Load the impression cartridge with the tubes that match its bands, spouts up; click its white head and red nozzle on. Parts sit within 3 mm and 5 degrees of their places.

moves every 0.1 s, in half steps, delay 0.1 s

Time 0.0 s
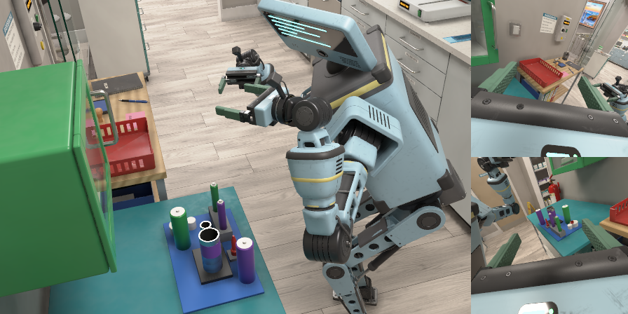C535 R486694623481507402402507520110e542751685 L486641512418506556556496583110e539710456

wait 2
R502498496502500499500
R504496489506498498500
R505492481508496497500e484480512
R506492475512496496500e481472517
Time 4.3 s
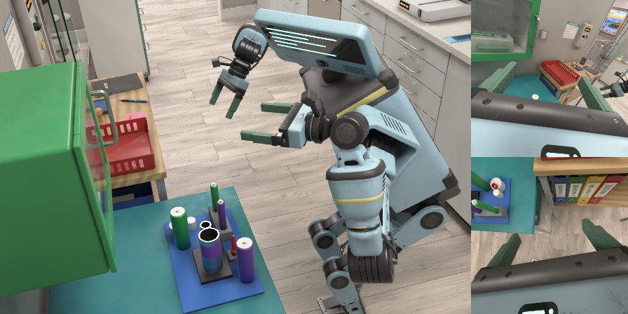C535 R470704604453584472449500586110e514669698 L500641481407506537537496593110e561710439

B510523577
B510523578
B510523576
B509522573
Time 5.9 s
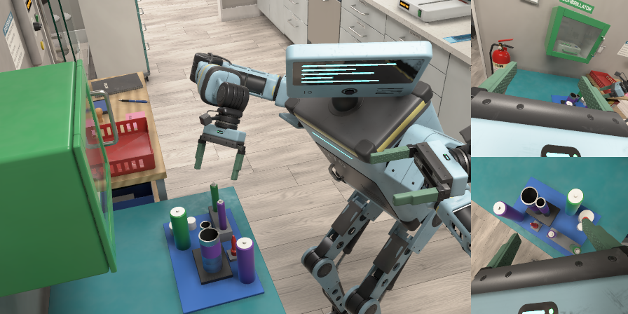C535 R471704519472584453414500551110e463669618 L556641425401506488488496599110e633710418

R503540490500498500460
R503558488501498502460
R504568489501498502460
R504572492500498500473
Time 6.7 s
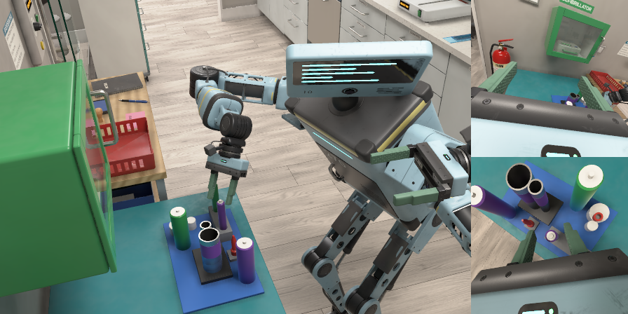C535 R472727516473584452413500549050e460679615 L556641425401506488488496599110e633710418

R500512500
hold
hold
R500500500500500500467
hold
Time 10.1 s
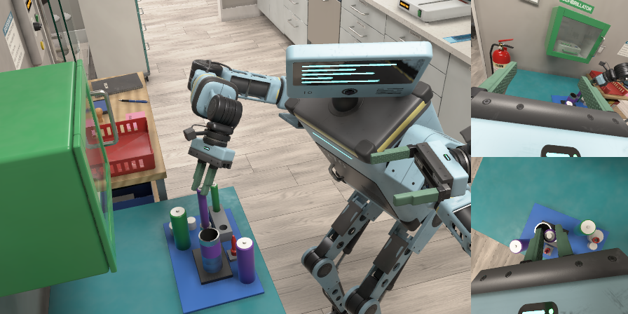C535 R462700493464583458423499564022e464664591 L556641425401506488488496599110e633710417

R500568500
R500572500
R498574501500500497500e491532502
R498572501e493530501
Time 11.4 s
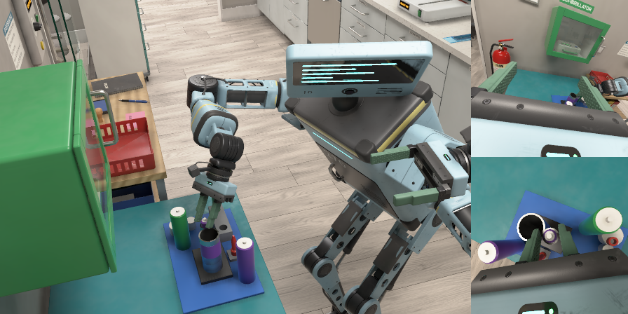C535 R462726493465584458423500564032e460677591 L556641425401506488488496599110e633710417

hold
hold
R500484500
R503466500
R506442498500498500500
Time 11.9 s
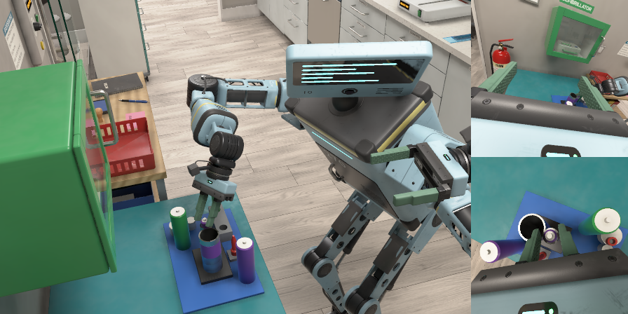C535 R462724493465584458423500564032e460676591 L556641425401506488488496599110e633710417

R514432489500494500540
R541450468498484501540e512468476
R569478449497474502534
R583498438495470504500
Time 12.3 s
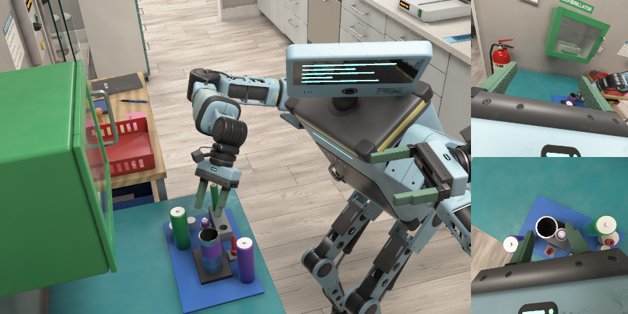C535 R468713489468583454418500557062e462670589 L556641425401506488488496599110e633710417

R583504438495470504500
R577510446497472502500
R563518454497476502500
R539526472497484500500
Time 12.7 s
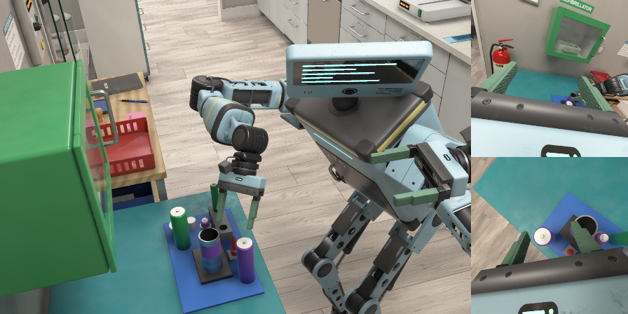C535 R485714476477581446408500538074e465671577 L556641425401506488488496599110e633710417

R517528487
R503518498500498500500
hold
hold
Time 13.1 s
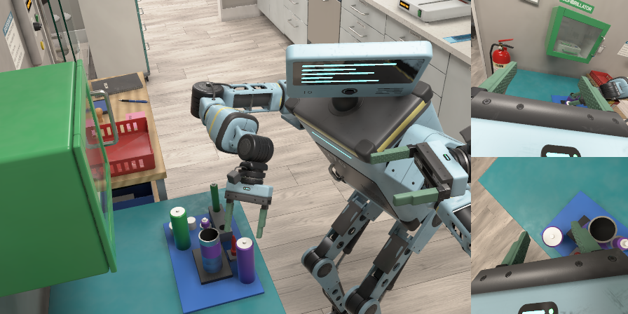C535 R489719473480581445406500533074e465674573 L556641425401506488488496599110e633710418

R500500500
hold
R500506500
R500516500e500500500
R500528500
R500536500
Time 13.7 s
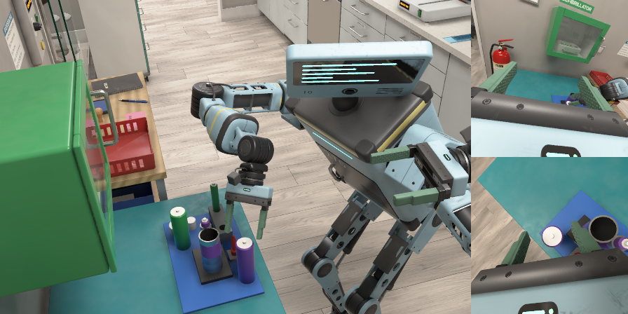C535 R489720473480581445406500533074e465674573 L556641425401506488488496599110e633710417

R500540500499500498500
R500534500
R500522500
R500512500
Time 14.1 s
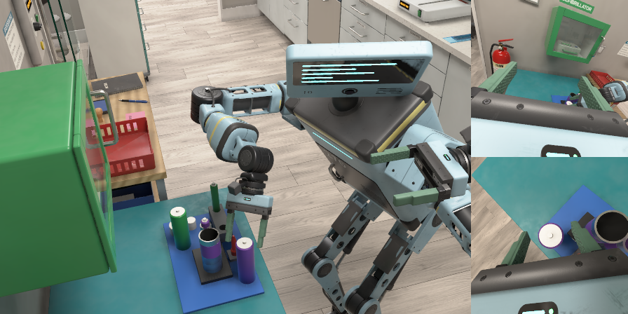C535 R489728473481581444406501533074e465679573 L556641425401506488488496599110e633710418

hold
R500502500
R500500500500502500467
hold
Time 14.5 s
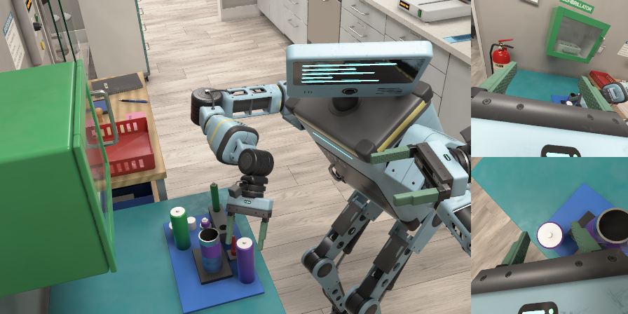C535 R489730473481581444406501533074e464680573 L556641425401506488488496599110e633710418

hold
hold
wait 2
R500498500500500500494
R500484500
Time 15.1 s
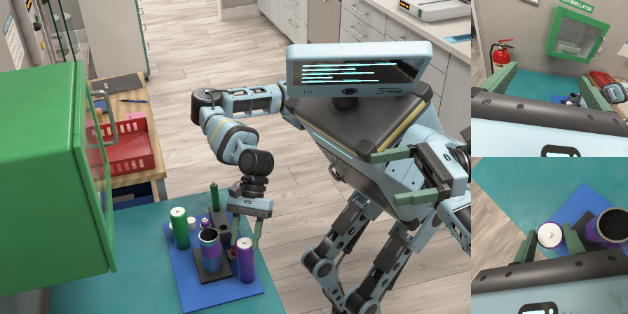C535 R489730473480581444406501534046e465680573 L556641425401506488488496599110e633710418

R500464500
R500438500
R498418501e506456508
R492404503e509448511
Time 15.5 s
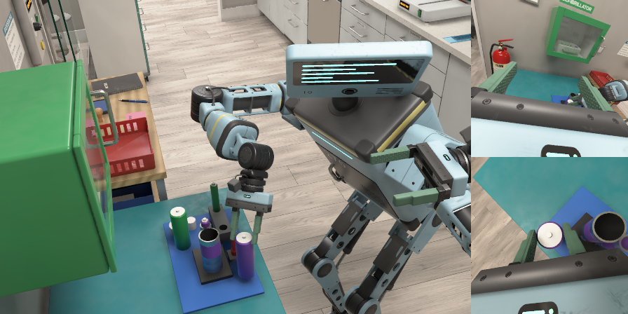C535 R489723473480581445406501534046e465676573 L556641425401506488488496599110e633710417

R485400507e508450517
R474402512e506456524
R462406517e504462528
R443422524498500501500
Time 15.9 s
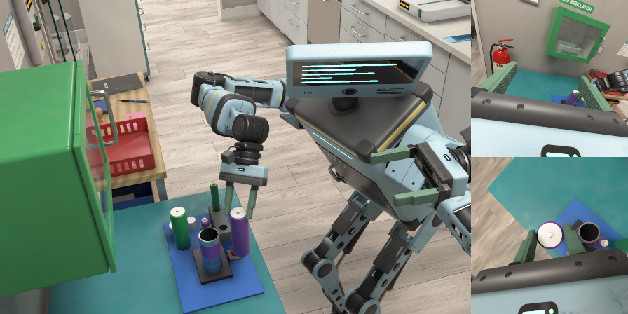C535 R486702475481581445406501534046e467666577 L556641425401506488488496599110e633710417

R429440529
R426460532
R431474528
R453500518
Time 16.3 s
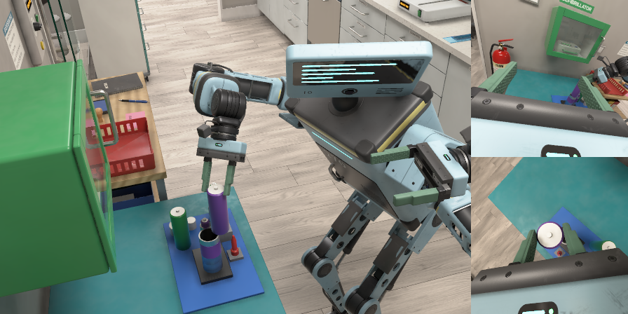C535 R472689481481581444406501534046e465663585 L556641425401506488488496599110e633710417

R479518509
R494516502
hold
hold
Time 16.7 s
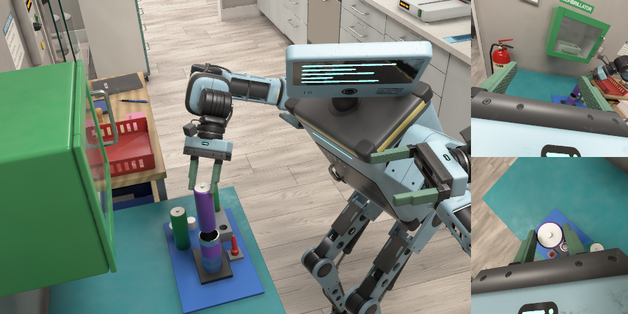C535 R465691483480581444406501534046e464665588 L556641425401506488488496599110e633710417

R503506500
R503514500
R501518502
R500516500
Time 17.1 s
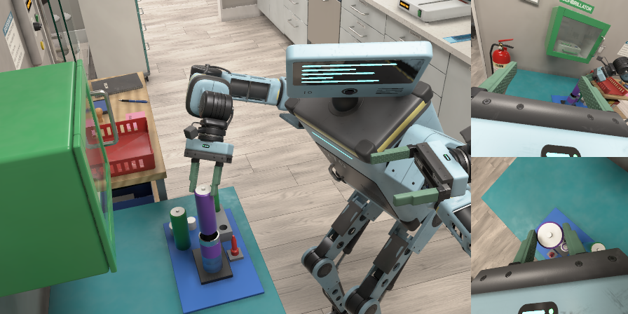C535 R466693483480581444406501534046e463666588 L556641425401506488488496599110e633710417

R500516500
R500520500
R501522502
R501522502
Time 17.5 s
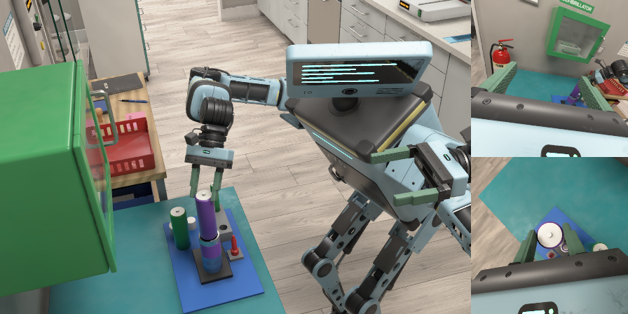C535 R466697483480581444406501534046e463668588 L556641425401506488488496599110e633710417

R500534500
R498552501e494522505
R498566501e494524505
R500570500
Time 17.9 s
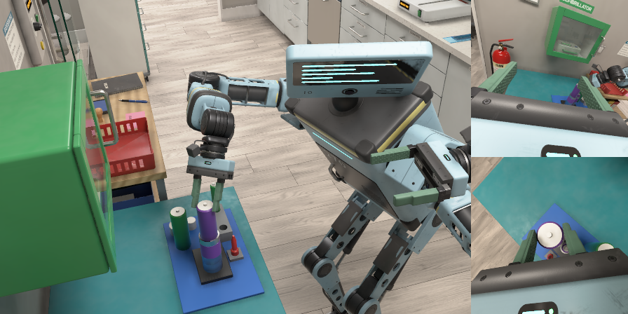C535 R465707483480581444406501534046e462672589 L556641425401506488488496599110e633710417

R503574500
R500572500
R498558501
R500540500
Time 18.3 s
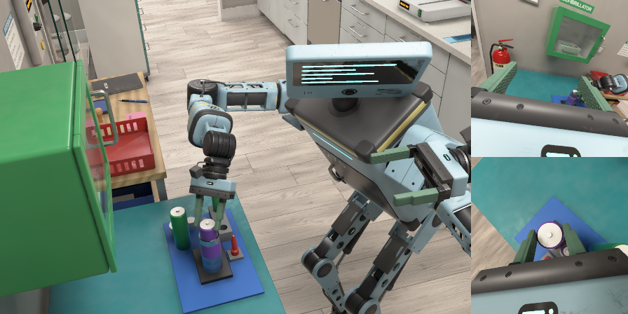C535 R465722483480581444406501534046e460680590 L556641425401506488488496599110e633710417

R501520502
R501508502502500499514
R500504500502500499500
R500502500
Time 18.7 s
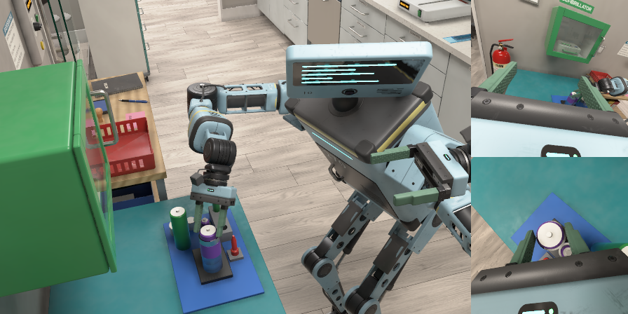C535 R465727483480581444406501534060e460683590 L556641425401506488488496599110e633710417

hold
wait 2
R500482500
R500460500
R498434504e505462504
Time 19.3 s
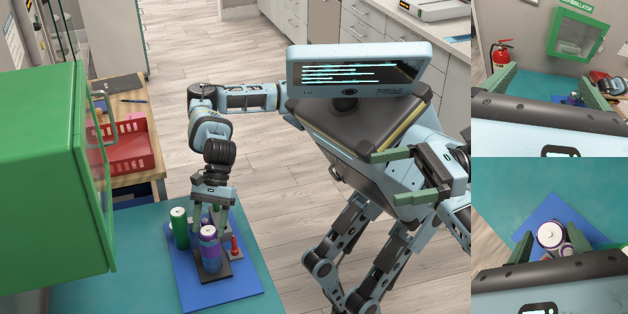C535 R465725483481581445406501534060e460682590 L556641425401506488488496599110e633710417

R491424515502500499488e506456508
R475446542506500498500e501468534
R458490573512502496500
R449524585514502495500
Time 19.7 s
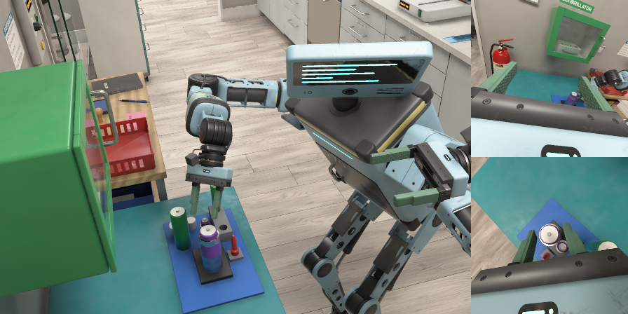C535 R463712487481582446406501534048e460675593 L557641425401506488488496599110e633710417

R449546585514502495500
R448554583514502495500
R451554584514502495500
R451556584513502497500
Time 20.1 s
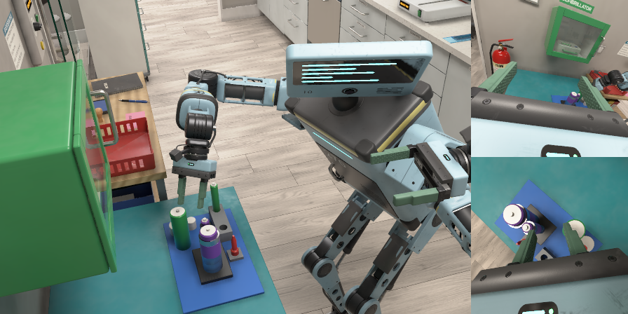C535 R452720506484588455407501536048e459679608 L556641425401506488488496599110e633710418

R453560580513502497500e506516554
R462568559510502497500
R473572541506502498500
R487564523504502499500
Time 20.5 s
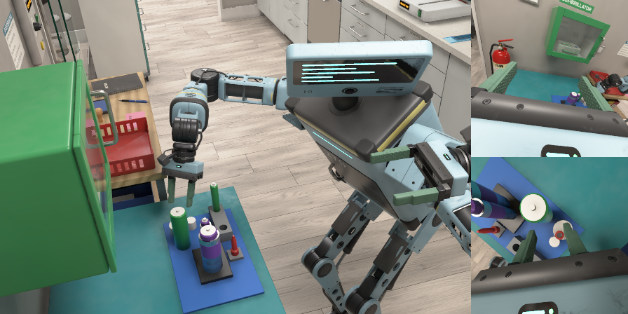C535 R442733522485592463407500537048e460684619 L556641425401506488488496599110e633710418

R495542509
R498522501
R500508500500500500500
hold
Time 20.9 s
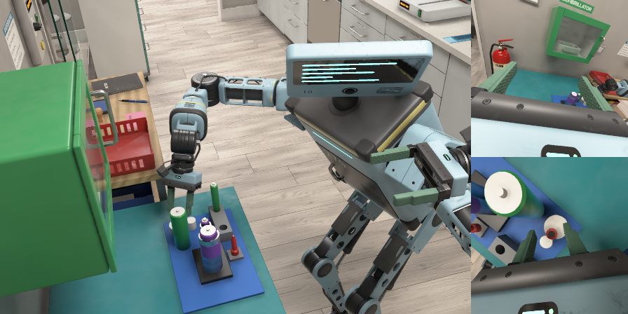C535 R440743525485592465407500538048e461689621 L556641425401506488488496599110e633710418

hold
R500516500
R501534502
R501544502
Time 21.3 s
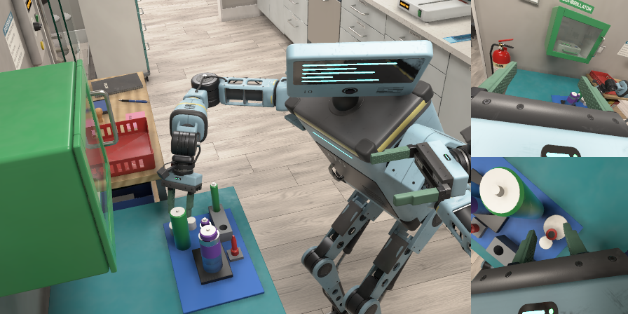C535 R441745525486592465407500537048e460689621 L556641425401506488488496599110e633710418

R501540502
R503528500
hold
R500502500
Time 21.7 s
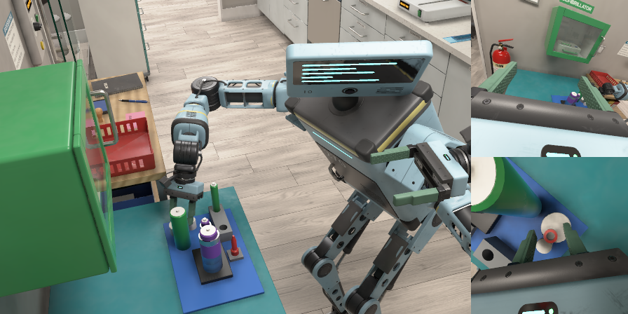C535 R441753525486592465407500538048e461693621 L556641425401506488488496599110e633710418

R500500500502500499468
hold
hold
hold
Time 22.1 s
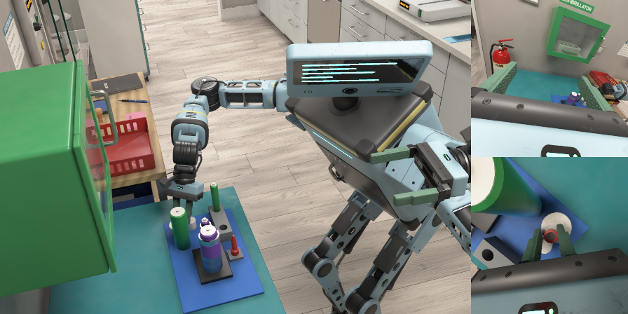C535 R441753525486593465407500538024e460693620 L556641425401506488488496599110e633710418

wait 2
R500498500500500500492
R500482500
R500460500
R500432500e501466504
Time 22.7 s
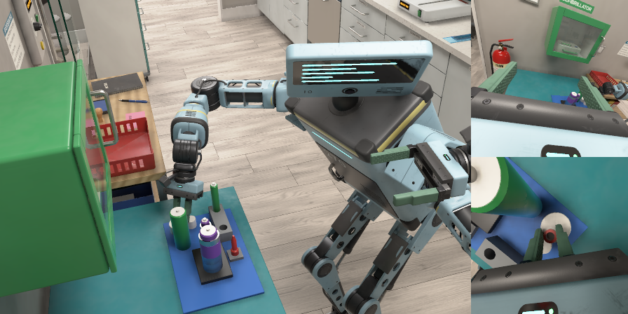C535 R441750525486593465407500538023e460692620 L556641425401506488488496599110e633710418

R500412500e501458502
R500398500e502456503
R500392500e503458498
R502390496500496500500e504454492
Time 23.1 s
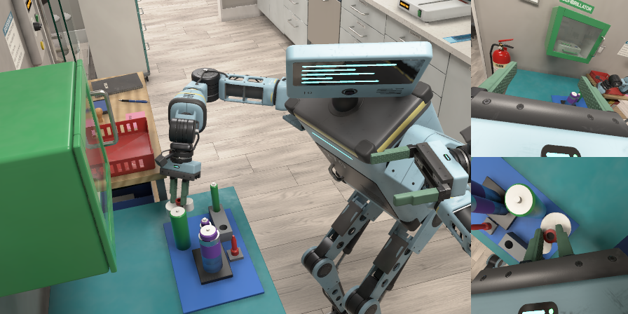C535 R441731525486593465407500538023e461684621 L556641425401506488488496599110e633710417

R505392491500492500500
R513410480500480500500
R520430470500470500500
R523460464500464500500
